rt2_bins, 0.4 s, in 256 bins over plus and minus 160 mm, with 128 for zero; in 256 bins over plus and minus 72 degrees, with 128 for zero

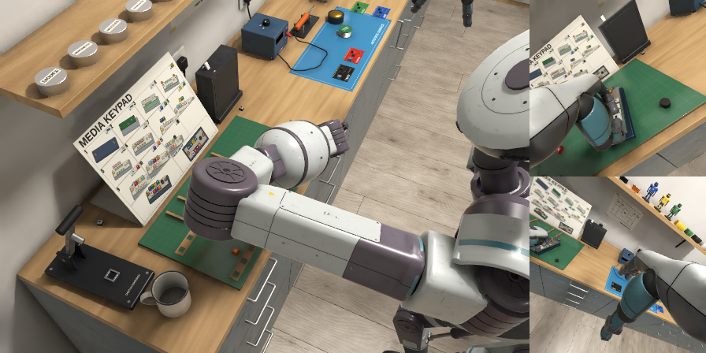R 327 -561 405, 0 0 -100, 100 -9 0, 119, tips 21 -14 152, 30 130 154, 6 130 155. L 599 -155 50, 9 -1 -100, -99 11 -10, 3, tips 24 -40 134, 27 -73 135, 9 -54 85. Camera 262 696 1097, 27 -58 -77, -90 -43 1

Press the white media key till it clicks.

0 128 128 128 128 128 128 0 128 128 128 128 128 128 128 128 128 128 128 128 128 128 128 231 128 131 128 127 123 128 128 128 132
